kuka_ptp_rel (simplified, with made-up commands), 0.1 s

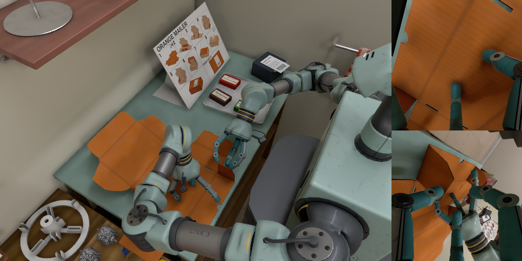R joints 33 55 -54 128 -109 61 125, 339 -86 99, -1 79 -62, -1 62 79, 45, tips 0 -31 147, 26 15 147, -26 15 147. L joints 67 14 -87 91 -140 118 97, 405 31 20, -25 9 -96, 51 86 -5, 108, tips 0 50 146, 88 -51 135, -28 -18 143. Torso joints 407. Base. Camera 137 451 933, 33 -55 -76, -86 -51 -1

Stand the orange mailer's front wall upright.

R: PTP_REL {A1 -0.65, A2 1.05, A3 0.21, A4 0.91, A5 0.35, A6 -0.63, A7 0.03}
R: GRIP(44.2)
L: GRIP(114.6)
